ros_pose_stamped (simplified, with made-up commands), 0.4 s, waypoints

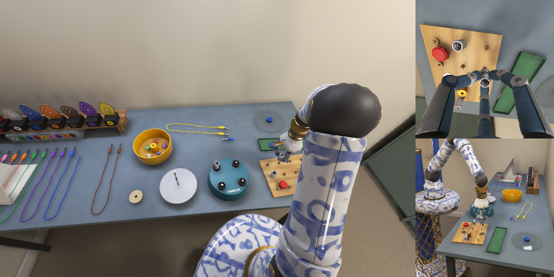R 518 -5 84, 0 1 -100, 100 9 0, 16, tips 0 -16 147, 15 9 146, -14 8 147. Base. Head 19 52. Camera 12 175 752, 58 20 -79, 32 -95 0
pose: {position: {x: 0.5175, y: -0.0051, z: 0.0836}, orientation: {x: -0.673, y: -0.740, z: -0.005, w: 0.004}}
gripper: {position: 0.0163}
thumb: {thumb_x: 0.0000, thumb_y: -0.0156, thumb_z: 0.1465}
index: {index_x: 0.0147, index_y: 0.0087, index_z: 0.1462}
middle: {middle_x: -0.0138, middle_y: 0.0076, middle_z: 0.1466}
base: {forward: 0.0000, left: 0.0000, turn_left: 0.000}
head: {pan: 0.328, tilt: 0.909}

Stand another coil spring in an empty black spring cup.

pose: {position: {x: 0.4240, y: 0.0894, z: 0.1470}, orientation: {x: -0.673, y: -0.740, z: -0.002, w: 0.004}}
gripper: {position: 0.0015}
thumb: {thumb_x: 0.0000, thumb_y: -0.0083, thumb_z: 0.1433}
index: {index_x: 0.0056, index_y: 0.0035, index_z: 0.1419}
middle: {middle_x: -0.0044, middle_y: 0.0023, middle_z: 0.1418}
base: {forward: 0.0000, left: 0.0001, turn_left: 0.000}
